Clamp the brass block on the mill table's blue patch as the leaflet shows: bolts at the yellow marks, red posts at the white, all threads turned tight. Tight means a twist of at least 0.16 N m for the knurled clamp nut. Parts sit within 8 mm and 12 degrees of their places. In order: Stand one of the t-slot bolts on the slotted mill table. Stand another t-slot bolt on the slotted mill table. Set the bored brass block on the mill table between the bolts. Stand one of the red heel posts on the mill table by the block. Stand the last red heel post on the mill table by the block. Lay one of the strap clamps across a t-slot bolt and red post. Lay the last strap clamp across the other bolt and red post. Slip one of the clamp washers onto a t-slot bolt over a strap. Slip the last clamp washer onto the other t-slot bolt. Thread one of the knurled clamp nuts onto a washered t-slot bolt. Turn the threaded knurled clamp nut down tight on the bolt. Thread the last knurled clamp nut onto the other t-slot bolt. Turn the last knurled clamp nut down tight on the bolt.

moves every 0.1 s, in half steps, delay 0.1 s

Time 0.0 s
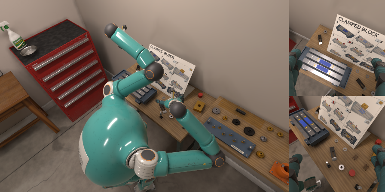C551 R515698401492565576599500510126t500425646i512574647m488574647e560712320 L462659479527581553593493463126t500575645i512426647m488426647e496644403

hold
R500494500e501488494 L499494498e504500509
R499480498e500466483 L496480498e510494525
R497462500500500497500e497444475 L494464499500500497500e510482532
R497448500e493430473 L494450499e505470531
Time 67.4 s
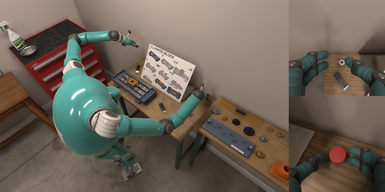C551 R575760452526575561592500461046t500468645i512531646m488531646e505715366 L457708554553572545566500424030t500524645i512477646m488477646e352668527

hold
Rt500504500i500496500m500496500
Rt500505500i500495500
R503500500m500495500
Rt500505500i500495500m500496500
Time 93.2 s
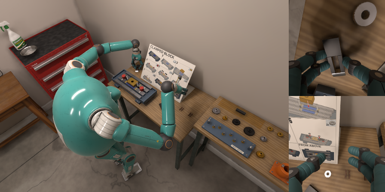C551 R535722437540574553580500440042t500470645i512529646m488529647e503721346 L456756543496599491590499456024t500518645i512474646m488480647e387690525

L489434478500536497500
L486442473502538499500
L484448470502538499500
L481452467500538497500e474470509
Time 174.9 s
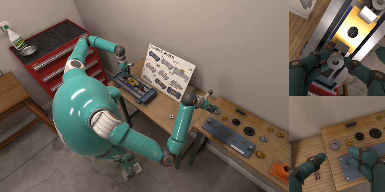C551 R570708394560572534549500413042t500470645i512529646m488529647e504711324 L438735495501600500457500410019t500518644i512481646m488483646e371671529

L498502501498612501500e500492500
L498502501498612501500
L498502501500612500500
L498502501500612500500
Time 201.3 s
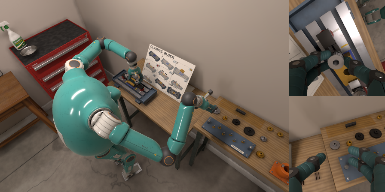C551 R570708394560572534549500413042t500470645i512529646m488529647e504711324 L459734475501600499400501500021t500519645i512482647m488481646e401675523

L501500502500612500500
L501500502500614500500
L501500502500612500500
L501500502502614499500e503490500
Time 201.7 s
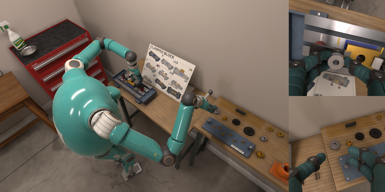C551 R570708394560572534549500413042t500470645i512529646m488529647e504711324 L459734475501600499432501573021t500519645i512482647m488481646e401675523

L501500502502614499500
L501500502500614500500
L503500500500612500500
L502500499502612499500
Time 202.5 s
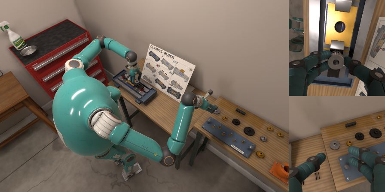C551 R570708394560572534549500413042t500470645i512529646m488529647e504711324 L459734475500600499579500561021t500519645i512482647m488481646e402673523

L500500500502612499500
L499500498500612500500
L499500498500612500500
L499500498500606500500t500488496i500510497m500509497
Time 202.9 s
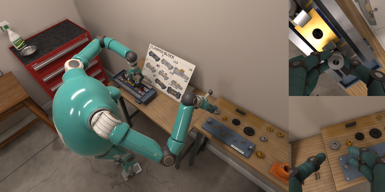C551 R570708394560572534549500413042t500470645i512529646m488529647e504711324 L459734475501600499599499483021t500519645i512482647m488481646e402672523

L499500498500568500500t500496499i500503499m500503499
L500500500500518500500t500501500i500499500m500499500
L500500500500460500500t500502500i500498500m500498500
L501500502500412500500t500503500i500497500m500497500e500498500
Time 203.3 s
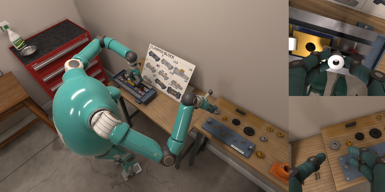C551 R570708394560572534549500413042t500470645i512529646m488529647e504711324 L459734475501600499587499450024t500521646i512480647m488480647e402672523

L501500502500392500500t500503500i500497500m500497500
L500500503500388500500
L498500501500388500500i500498500
L498500501500386500500
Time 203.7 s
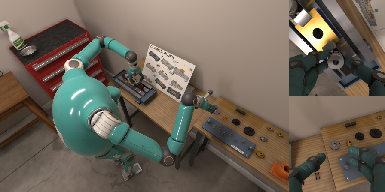C551 R570708394560572534549500413042t500470645i512529646m488529647e504711324 L459734475501600499597499526030t500524646i512477647m488477647e402673523

L500500500500388500500e500500500
L500500500500388500500
L498500501500388500500t500501500
L498500501498388501500
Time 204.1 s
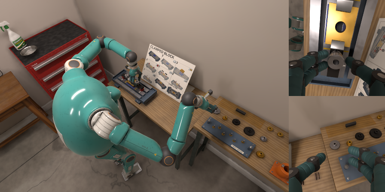C551 R570708394560572534549500413042t500470645i512529646m488529647e504711324 L459734475501600500546500589031t500524646i512476647m488476647e402673523

L500500500498388501500
L500500500500388500500e500500500
L497500500500386500500
L497500500500388500500
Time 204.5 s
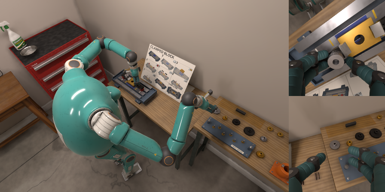C551 R570708394560572534549500413042t500470645i512529646m488529647e504711324 L459734475501600499466501594032t500525646i512476647m488476647e401674523

L497502500500388500500
L499500498500388500500
L500500497498386501500e500500500
L500500497498388501500
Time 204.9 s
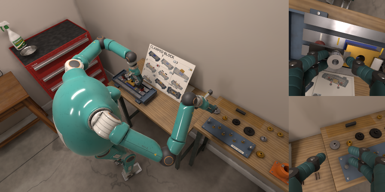C551 R570708394560572534549500413042t500470645i512529646m488529647e504711324 L459734475501600499407501538032t500525646i512476647m488476647e401675523

L500500500500388500500
L500500500500386500500
L500500497500386500500
L500500497500386500500
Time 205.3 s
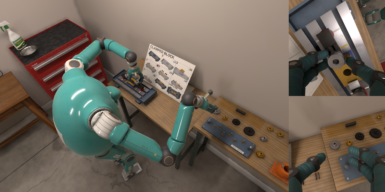C551 R570708394560572534549500413042t500470645i512529646m488529647e504711324 L459734475501600499410500457032t500525646i512476647m488476647e401677523

L502500499500390500500
L502500499500388500500e503500500
L502500499500386500500
L502500499500388500500
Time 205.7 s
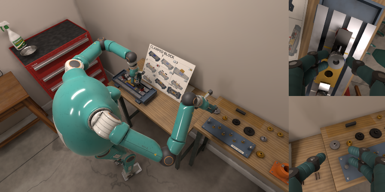C551 R570708394560572534549500413042t500470645i512529646m488529647e504711324 L459734474501600499470500404032t500525646i512476647m488476647e402678523

L503500500500388500500
L501500502500394500500t500495500i500505500m500504500
L500500500500432500500t500494500i500506500m500505500
L500500500500474500500t500494500i500506500m500505500
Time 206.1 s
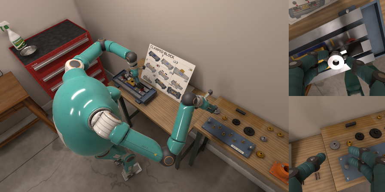C551 R570708394560572534549500413042t500470645i512529646m488529647e504711324 L459734474501600499546499411028t500523646i512478647m488478647e402680523

Lt500499500i500506500m500505500
Lt500496498i500504498m500503499
Lt500489496i500508497m500506498
Lt500483493i500511495m500510496
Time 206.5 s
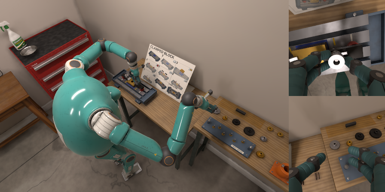C551 R570708394560572534549500413042t500470645i512529646m488529647e504711324 L459734474501600500550499413023t500521646i512482647m488481647e402680523

L500500500500508500500t500482493i500512495m500511496
L499500498500546500500i500513496m500512496
L499500498500586500500i500513495
L498500501500608500500e498486501
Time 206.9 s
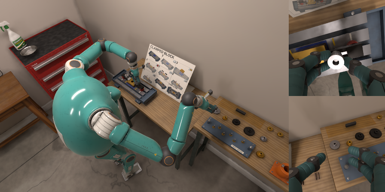C551 R570708394560572534549500413042t500470645i512529646m488529647e504711324 L459734474501600499529499404021t500519645i512481647m488482646e402679523

L498500501500612500500i500514495
L498500501500614500500
L498500501500612500500
L498500501500614500500
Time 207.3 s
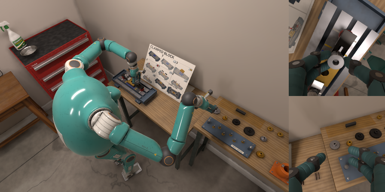C551 R570708394560572534549500413042t500470645i512529646m488529647e504711324 L459734474501600499450500414021t500519645i512482647m488482646e401677523

L498500501500612500500
L498500501500614500500
L498500501500612500500
L498500501500612500500e501488502
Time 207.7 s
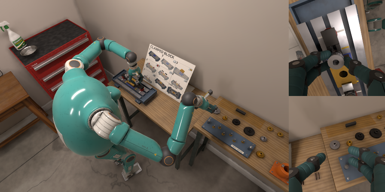C551 R570708394560572534549500413042t500470645i512529646m488529647e504711324 L459734475501600499402501479021t500519645i512482646m488482646e401676523

L501500502500612500500
L501500502500614500500
L500498503500612500500
L500500503500612500500
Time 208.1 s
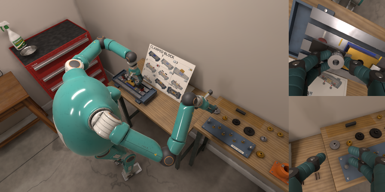C551 R570708394560572534549500413042t500470645i512529646m488529647e504711324 L459734475501600499419501558021t500519645i512481647m488482646e401675524

L501500502502614499500
L503500500503614500500
L502500499501612502500
L502500499500612500500e502488499
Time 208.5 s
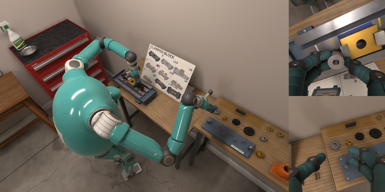C551 R570708394560572534549500413042t500470645i512529646m488529647e504711324 L459734475501600499488501599021t500519645i512482647m488482646e402674523

L501498502500612500500
L500498500502614499500
L502500499500614500500
L502500499500612500500
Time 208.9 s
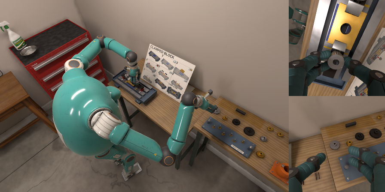C551 R570708394560572534549500413042t500470645i512529646m488529647e504711324 L459734475501600499565500576021t500519645i512482647m488482646e402673523

L502500499500614500500
L500500497502614499500
L500500497502612499500
L499500498500612500500
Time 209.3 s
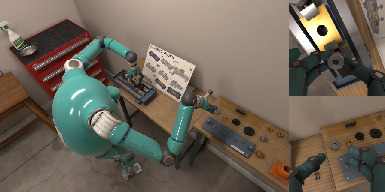C551 R570708394560572534549500413042t500470645i512529646m488529647e504711324 L459734475501600500600499503021t500519645i512482647m488482646e402672523

L500500500500606500500t500488496i500510497m500509497
L500500500500568500500t500496499i500504499m500503499e500490500
L500500500500518500500t500501500i500499500m500499500
L500498500500458500500t500502500i500498500m500498500
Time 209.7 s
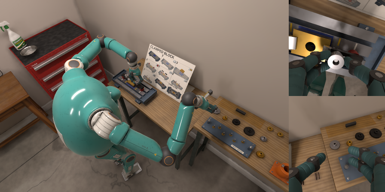C551 R570708394560572534549500413042t500470645i512529646m488529647e504711324 L459734474500600500584499446022t500520646i512481647m488481647e402671523

L501500502500412500500t500503500i500497500m500497500
L501500502500392500500i500497500m500497500
L501500502500388500500
L498500501500388500500i500498500m500498500
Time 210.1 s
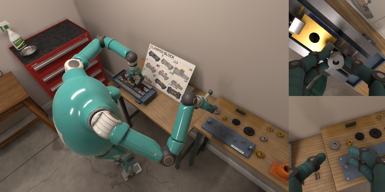C551 R570708394560572534549500413042t500470645i512529646m488529647e504711324 L459734475500600499600500505029t500523646i512478647m488478647e402672523

L498500501500388500500t500501500e497500502
L498500501500388500500
L500500500500388500500t500501500
L498500501500386500500
